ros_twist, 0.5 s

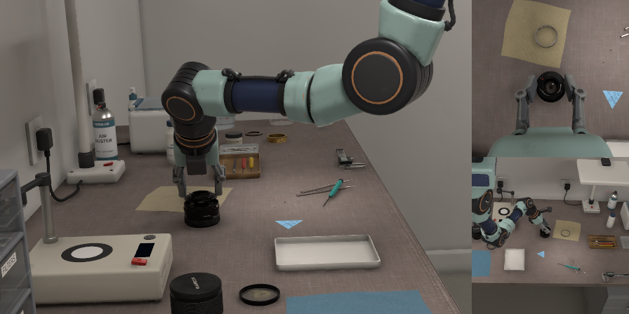R 386 -336 63, 3 -58 -81, -100 -4 -1, 50. Base. Camera 280 870 421, 3 -97 -25, -100 -2 -5

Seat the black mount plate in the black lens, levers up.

twist: {linear: {x: -0.003, y: 0.020, z: 0.015}, angular: {x: -0.58, y: -0.03, z: 0.00}}
gripper: {position: 0.044}
cmd_vel: {linear: {x: 0.000, y: 0.000}, angular: {z: 0.000}}
